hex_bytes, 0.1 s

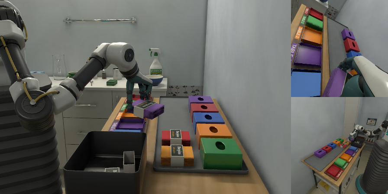R -33 304 986, 0 100 1, 57 0 82, 73, tips 15 2 125, 24 89 126, 6 91 126, -10 43 56, -22 41 51. Base. Camera 486, 0 28 96, 100 1 0

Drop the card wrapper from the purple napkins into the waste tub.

7F981180780080080063C8008008008008008008008008008008008008008008007E37FF7FF
